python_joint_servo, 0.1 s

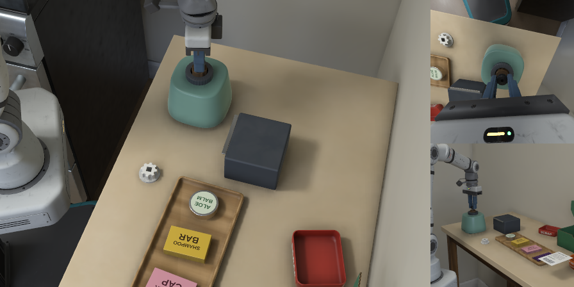R joints -1 6 106 0 68 -166, 494 12 145, 0 1 -100, 22 98 1, 23. Torso joints 385. Camera 347 -834 1077, 12 56 -82, 98 -20 0
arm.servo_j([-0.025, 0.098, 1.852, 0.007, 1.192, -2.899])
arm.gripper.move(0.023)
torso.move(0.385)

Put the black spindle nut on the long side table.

arm.servo_j([-0.026, 0.094, 1.846, 0.007, 1.201, -2.875])
arm.gripper.move(0.000)
